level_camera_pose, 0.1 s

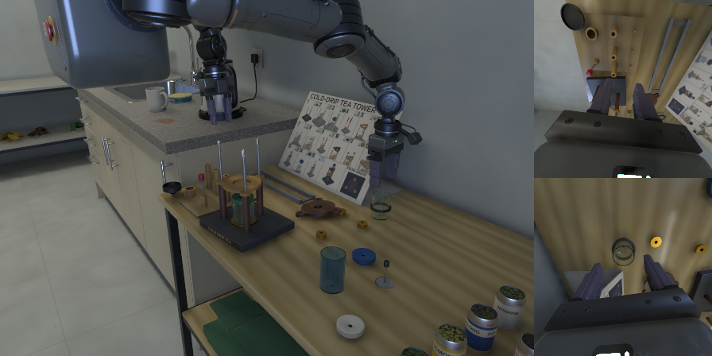R 305 432 1039, 0 100 0, -73 0 -68, 71. L -145 306 1218, 8 99 -15, 88 0 47, 38. Base. Camera 1312, -1 38 93, 100 2 0
R576608510500600500427500432071 L464576555508599485588500547038 B500500500

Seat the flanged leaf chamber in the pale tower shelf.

R576612510
